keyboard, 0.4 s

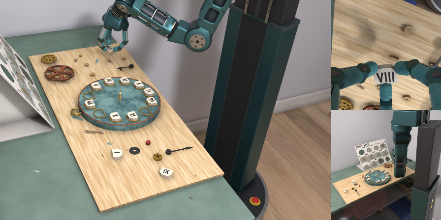R -135 817 1469, -19 98 5, 28 10 -96, 27, tips 0 -22 152, 19 11 152, -19 11 152. Base. Camera 889, 5 60 80, 100 -9 0

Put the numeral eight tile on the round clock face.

> d23 r19 s55 k14 e33 j29 x15 thumb 0 2 -1 index -1 -1 -1 middle 1 -1 -1
